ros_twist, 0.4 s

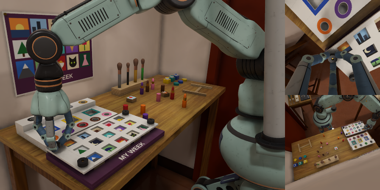R 364 505 56, 0 1 -100, -95 -31 0, 20, tips 0 -17 146, 15 8 146, -17 12 146. Base. Camera -95 795 370, 51 -79 -33, -83 -55 4

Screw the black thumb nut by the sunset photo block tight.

twist: {linear: {x: 0.000, y: 0.000, z: -0.001}, angular: {x: 0.00, y: 0.01, z: -2.25}}
gripper: {position: 0.005}
thumb: {thumb_x: 0.000, thumb_y: 0.005, thumb_z: -0.003}
index: {index_x: -0.011, index_y: -0.004, index_z: -0.005}
middle: {middle_x: 0.007, middle_y: -0.008, middle_z: -0.005}
cmd_vel: {linear: {x: 0.000, y: 0.000}, angular: {z: 0.000}}
